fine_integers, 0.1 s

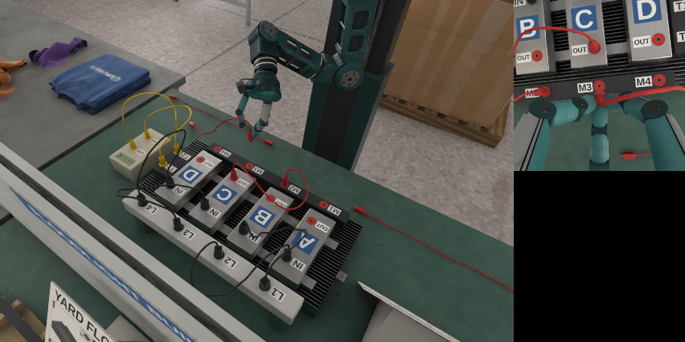R 348 -92 198, 43 5 -90, -54 -79 -30, 1, tips 0 -12 150, 12 7 150, -1 0 149. Base. Camera 902 279 769, -57 -36 -74, -56 83 3
34827,-9232,19825,-27432,9225,-5926,146,0,-1221,14995,1206,696,15026,-83,48,14904,0,0,0

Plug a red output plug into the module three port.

36246,-8455,15949,-27712,7631,-6413,2351,100,1479,13045,-1893,-1603,12030,1820,-1054,13354,0,0,-2
